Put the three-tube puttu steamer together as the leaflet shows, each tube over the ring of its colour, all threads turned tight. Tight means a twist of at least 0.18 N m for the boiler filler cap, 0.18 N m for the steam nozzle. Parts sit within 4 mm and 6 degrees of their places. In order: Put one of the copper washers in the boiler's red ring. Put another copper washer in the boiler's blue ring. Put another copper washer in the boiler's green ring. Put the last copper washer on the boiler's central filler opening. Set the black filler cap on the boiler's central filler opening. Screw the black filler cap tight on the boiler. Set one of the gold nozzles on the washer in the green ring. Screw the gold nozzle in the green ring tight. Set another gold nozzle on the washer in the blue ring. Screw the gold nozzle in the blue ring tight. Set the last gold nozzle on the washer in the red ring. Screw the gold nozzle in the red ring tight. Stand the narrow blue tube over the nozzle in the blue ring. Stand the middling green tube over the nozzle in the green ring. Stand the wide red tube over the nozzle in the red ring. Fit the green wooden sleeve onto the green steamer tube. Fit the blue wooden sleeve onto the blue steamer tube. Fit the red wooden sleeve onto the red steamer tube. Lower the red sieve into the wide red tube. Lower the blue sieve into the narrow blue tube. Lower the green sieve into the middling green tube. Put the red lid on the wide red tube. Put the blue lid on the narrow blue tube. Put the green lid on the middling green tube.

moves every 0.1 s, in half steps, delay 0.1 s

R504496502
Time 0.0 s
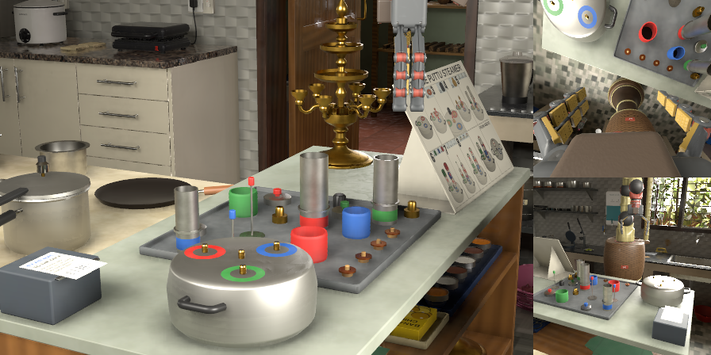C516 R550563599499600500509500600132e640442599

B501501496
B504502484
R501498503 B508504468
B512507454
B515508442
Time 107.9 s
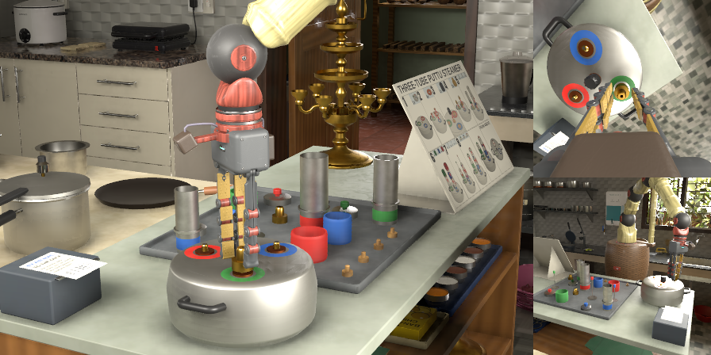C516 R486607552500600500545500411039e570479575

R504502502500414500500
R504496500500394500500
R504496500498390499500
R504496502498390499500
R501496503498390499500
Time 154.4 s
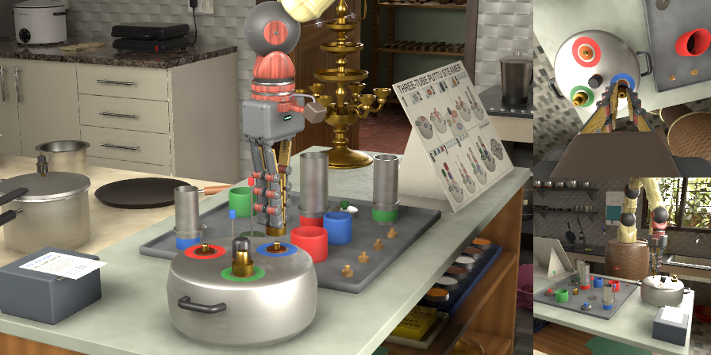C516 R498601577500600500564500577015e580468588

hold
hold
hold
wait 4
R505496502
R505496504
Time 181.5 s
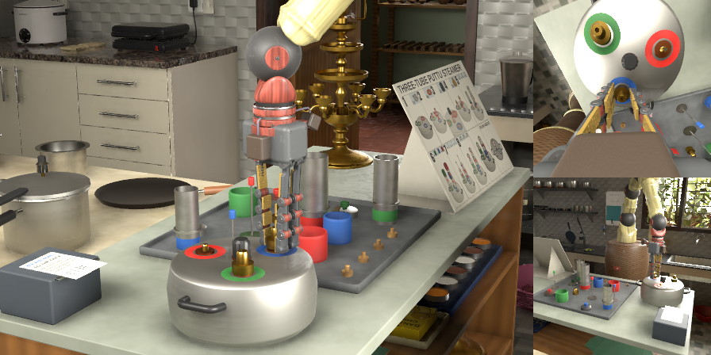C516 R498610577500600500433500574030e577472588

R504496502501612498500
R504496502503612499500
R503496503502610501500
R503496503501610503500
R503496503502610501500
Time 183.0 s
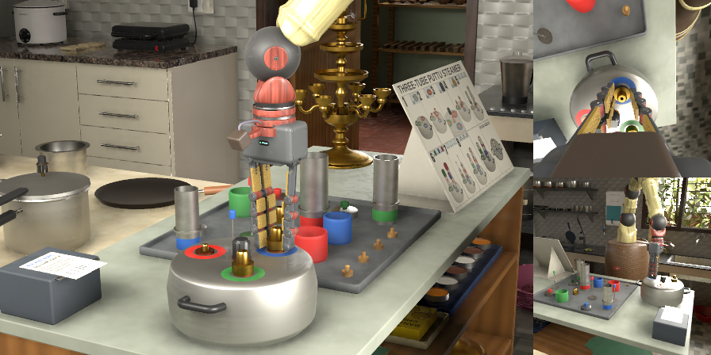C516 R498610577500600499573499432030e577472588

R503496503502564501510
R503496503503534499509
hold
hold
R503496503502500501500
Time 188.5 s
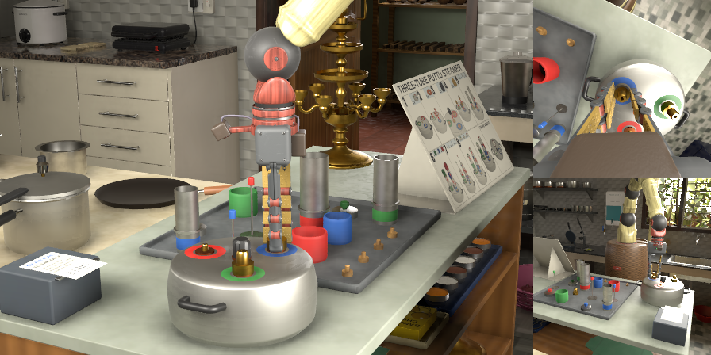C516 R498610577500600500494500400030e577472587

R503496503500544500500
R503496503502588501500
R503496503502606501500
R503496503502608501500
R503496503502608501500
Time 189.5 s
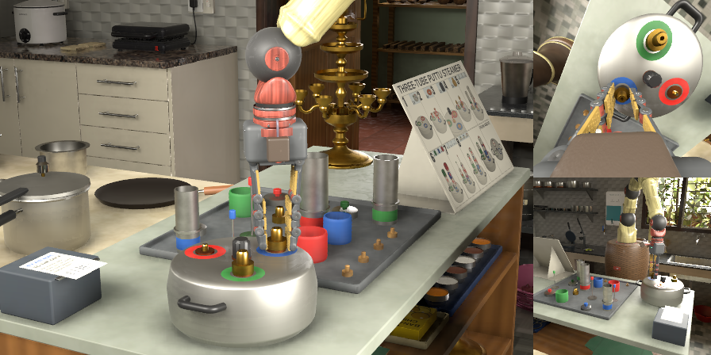C516 R498610577500600500400500498029e577472588

R503496503502608501500
R503496503502608501500
R503496503502608501500
R503496503502608501500
R503496503503610499500
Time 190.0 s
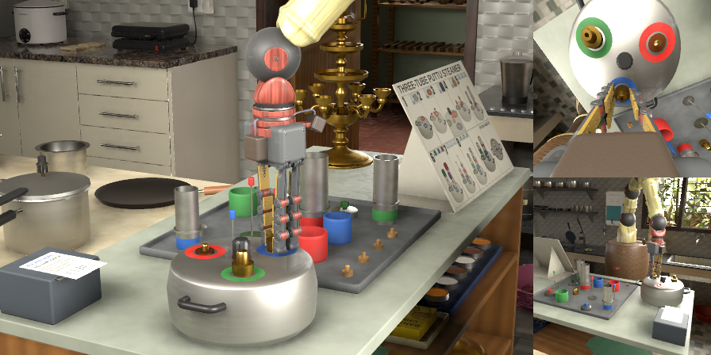C516 R498610577500600499444500583029e577472588

R503496503503610499500
R503496503503608499500
R503496503504608500500
R503496503504608500500
R503496503504608500500
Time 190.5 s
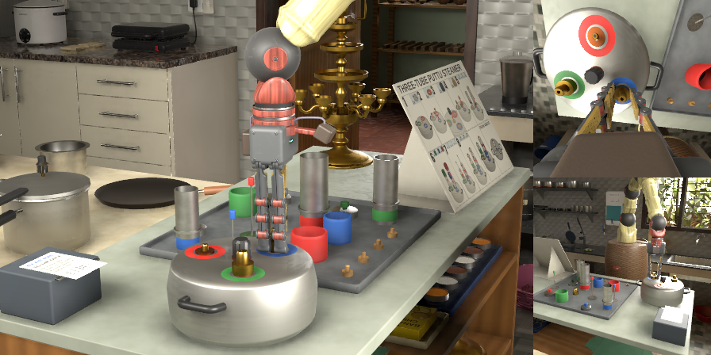C516 R498610577500600499539501592029e577473588

R503496503503608499500
R503496503503610499500
R503496503503610499500
R503496503503604499500
R503496503503586499500
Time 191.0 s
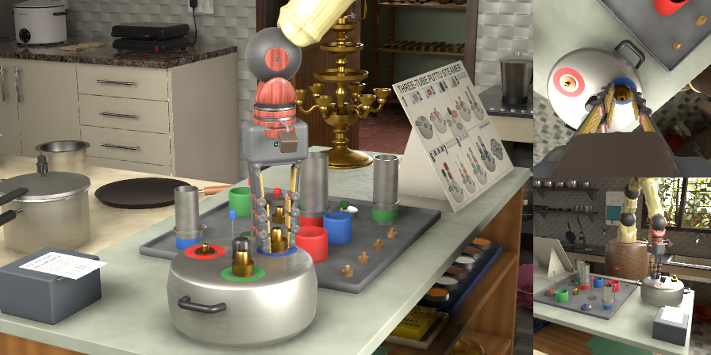C516 R498610577500600499598500517029e577472588

R503496503503566499500
R503496503501546498500
R503496503500534500500
R503496503500530500500
R503496503500530500500
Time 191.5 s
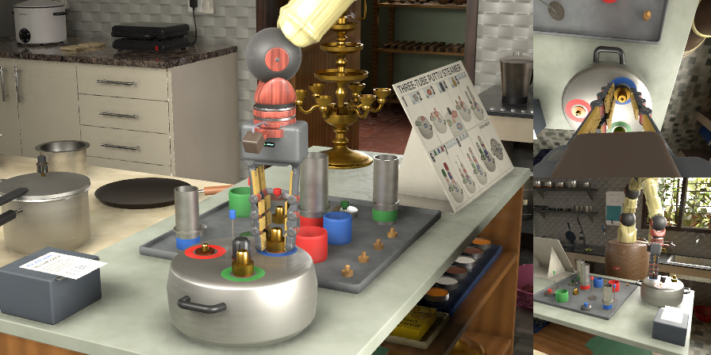C516 R498610577500600500593500462029e577472588

R503496503500530500500
R503496503500530500500
R503496503500528500500
R503496503500526500500
R503496503500518500500
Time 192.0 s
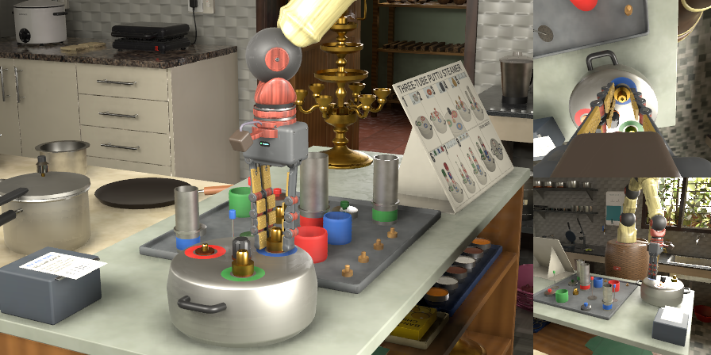C516 R498610577500600500580500440029e577472588

hold
hold
R504496502500500500500
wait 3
R504496502500500500511
hold
hold
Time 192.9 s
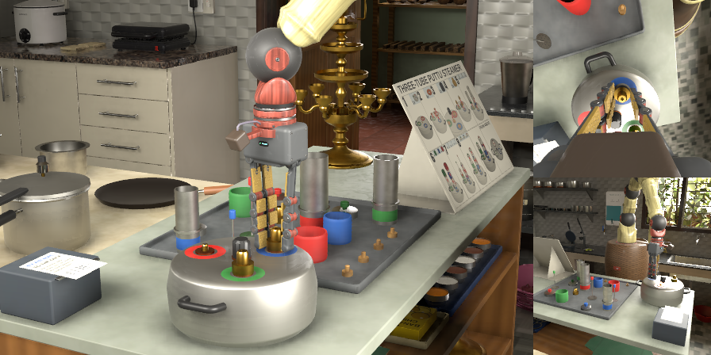C516 R498610577500600500576500435029e577472588

hold
hold
hold
hold
hold
R502478501500504500500
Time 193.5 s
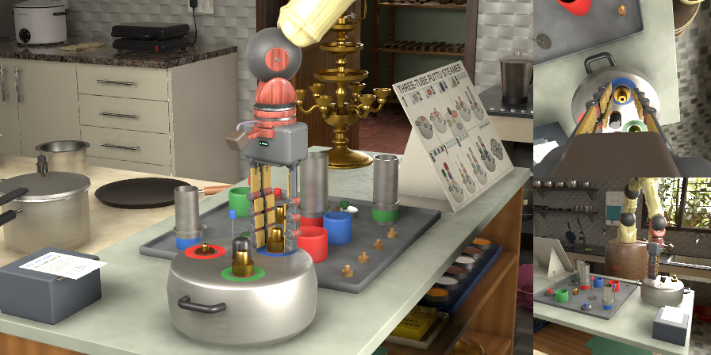C516 R498610577500600500576500435041e577472588

R501458503500502500505
R500444509502492501500
R501442518500482500500
R493444541500472500500
R486452566501466498500
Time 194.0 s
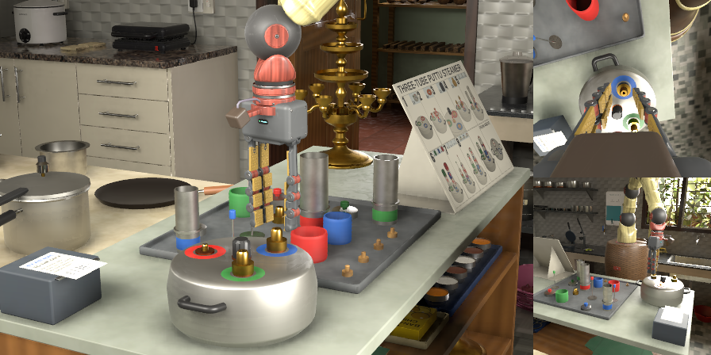C516 R498600579500600500579500439046e581468589

R481464588500468500500
R482474601498472499500
R484480607500476500500
R487486605500480500500
R489490604502482501500
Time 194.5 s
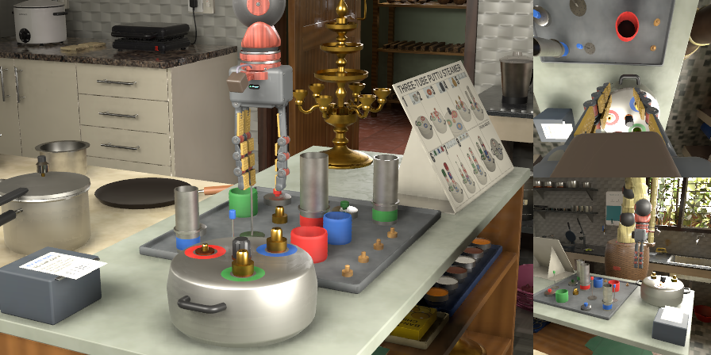C516 R492592602500600499593500462045e581466600

R491494605502482501500
R490494607502482501500
R495498607500484500500
R497500608500484500500
R499504607502482501500
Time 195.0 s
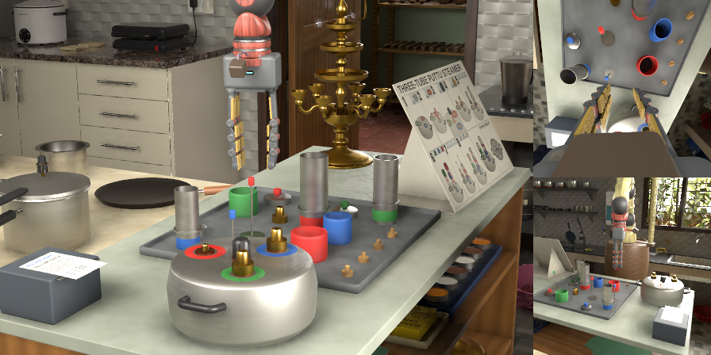C516 R489591630500600499598500478046e578469613

R499506607502480501500
R505510605502478501500
R509516604502476501500
R516524603502474501500
R528534595500474500500
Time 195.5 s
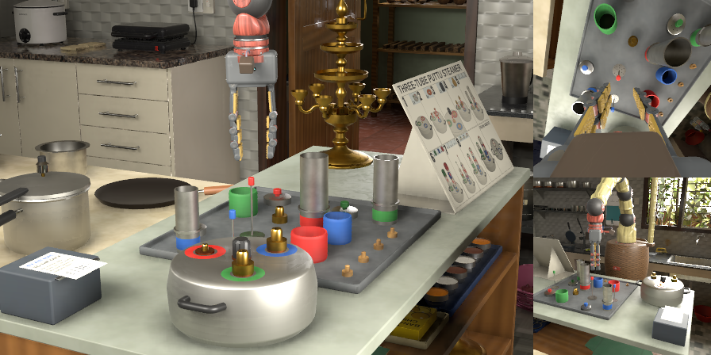C516 R488594659500600500600500498046e575476626

R538542588499472502500
R543556576501468503500
R545566561502466501500
R536572542502470501500
R522568525502474501500
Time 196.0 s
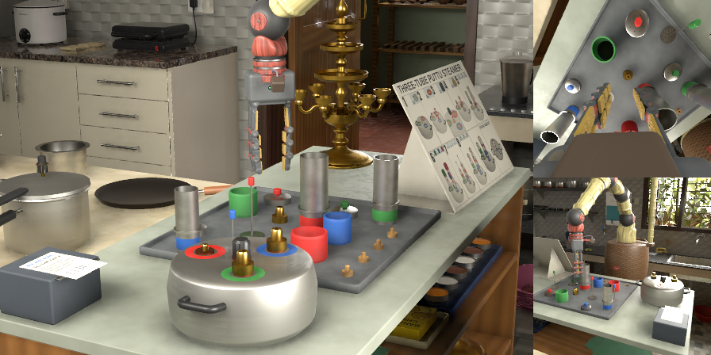C516 R497608681500600499597500525045e575483639

R513552510502482501500
R505530502502490501500
R504514500
R505508498500498500500
hold
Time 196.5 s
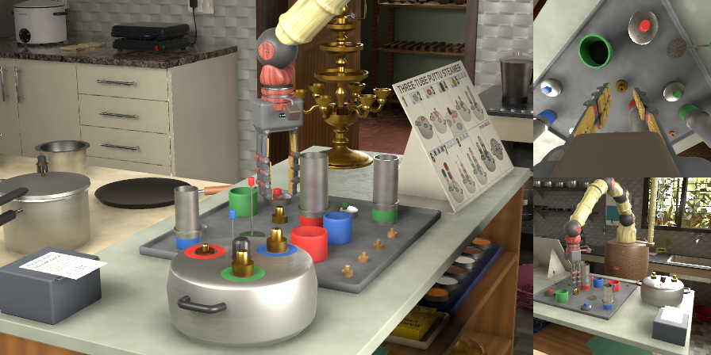C516 R500621685500600500592500539046e573489643

R502498501
hold
hold
hold
R503508499
R503524499
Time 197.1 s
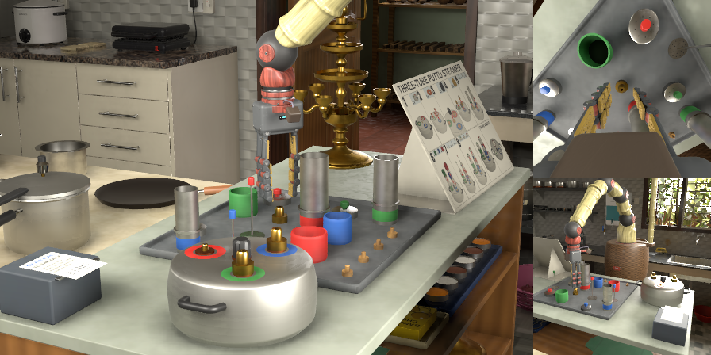C516 R500622685500600500592500540046e573490643

R503542499
R503548499
R504540500
R504524500
R504508500
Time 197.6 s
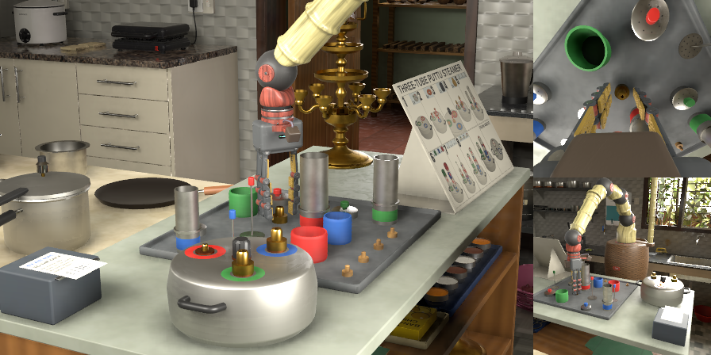C516 R500632685500600500592500540046e570496644

R503500499
R502496501
R502496501500500500475
hold
hold
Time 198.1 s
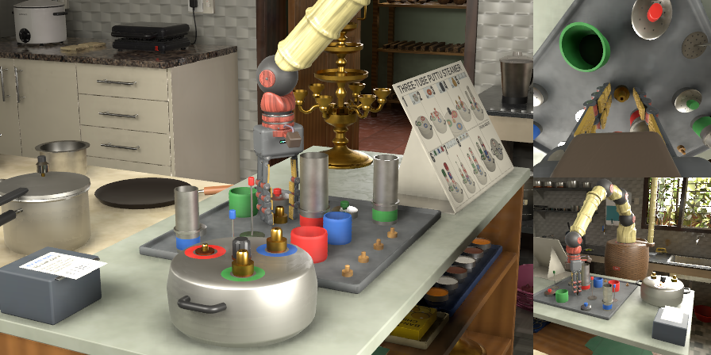C516 R500634685500600500592500540046e570497644

hold
hold
hold
hold
hold
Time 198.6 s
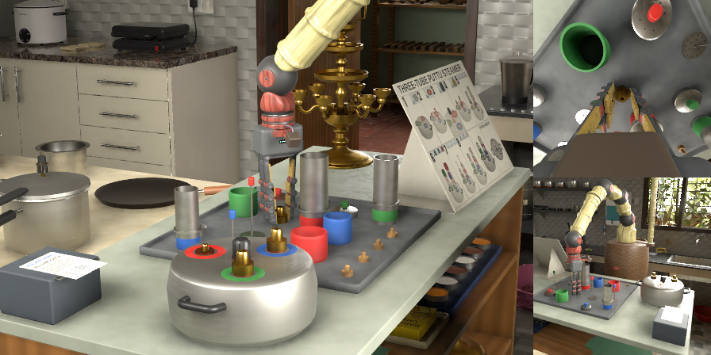C516 R500634685500600500592500540030e570497644

hold
hold
hold
hold
R502480501499498502500
R503460499499494502500
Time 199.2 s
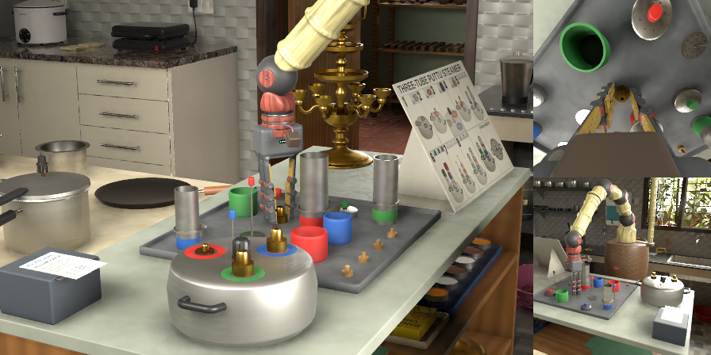C516 R500634685500600500592500540029e570497644

R501432494500488500500
R500414485500482500500
R492402473500478500500
R491404457500476500500
R484414441501474498500
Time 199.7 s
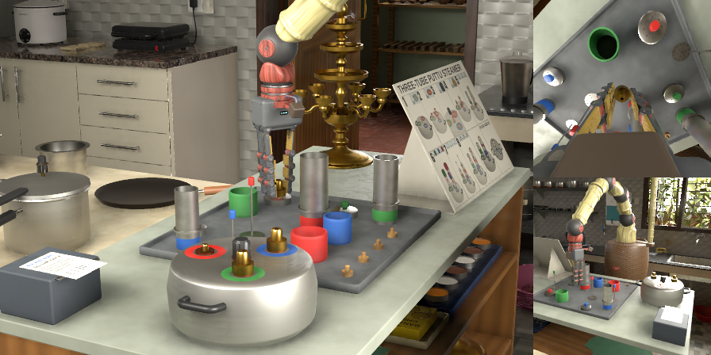C516 R499616681499600500586501551029e574486640

R482424427499474497500
R478438416498474499500
R475450408498476499500
R475464402498478499500
R475472402500480500500
